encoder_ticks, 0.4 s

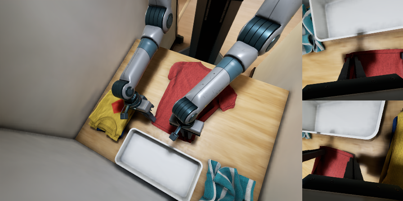R joints 25 -3 10 66 18 -85 -2, 652 -164 21, 14 40 -90, -10 -90 -42, 2. L joints 37 -11 -31 47 -2 -81 24, 678 19 28, 16 15 -98, -12 -98 -17, 18. Torso joints 930. Camera 789 -23 812, -27 -21 -94, -31 94 -12
2328,2014,2166,2802,2253,1078,2029,2,2467,1924,1697,2586,2024,1129,2319,18,930

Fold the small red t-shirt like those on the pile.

2328,2014,2166,2802,2254,1079,2028,1,2471,1915,1695,2571,2021,1135,2325,18,930
